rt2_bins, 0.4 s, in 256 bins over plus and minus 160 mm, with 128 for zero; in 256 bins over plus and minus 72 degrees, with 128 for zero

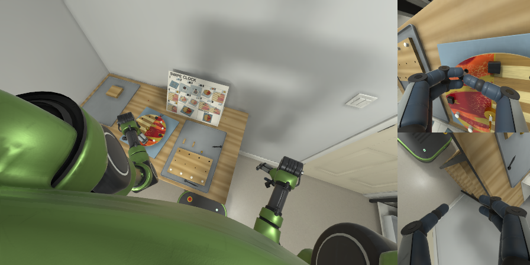R 385 -252 978, 24 35 -91, 52 74 42, 56, tips 0 -37 145, 12 36 147, -12 36 147. L 350 494 918, -14 -39 -91, 31 85 -42, 0, tips 0 8 129, 12 -9 131, -12 -7 131. Base. Camera 92 23 1828, 43 16 -89, 34 -94 0

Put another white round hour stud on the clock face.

0 128 128 128 128 128 128 142 128 128 128 128 128 128 128 128 128 129 126 121 128 128 128 255 128 128 128 128 128 128 128 128 128 128 128 128
